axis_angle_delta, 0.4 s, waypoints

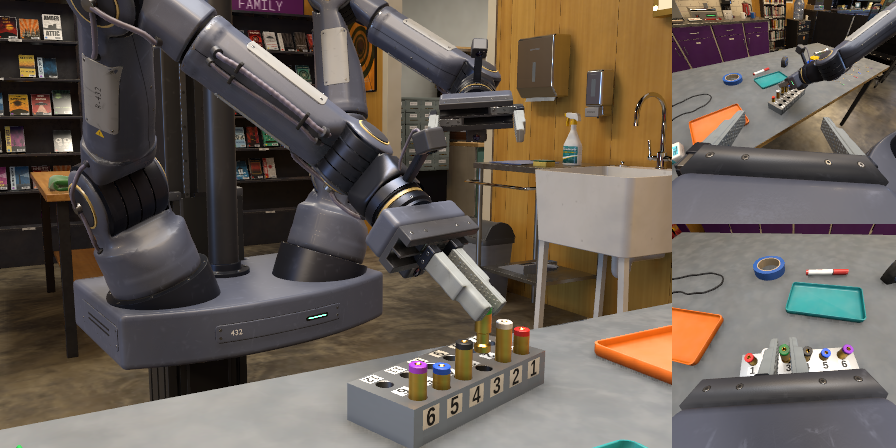R 591 -17 920, 80 11 -59, 14 -99 0, 15. L 341 231 1073, 65 -66 -37, -73 -69 -5, 110. Camera 1023 -489 1094, -81 56 -15, 57 82 -1

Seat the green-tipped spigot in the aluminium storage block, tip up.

right position: -3.7 4.5 0.0; rotation: 0.11 -0.17 0.98 0.5; gripper: 0.0
left position: 0.0 -0.1 0.0
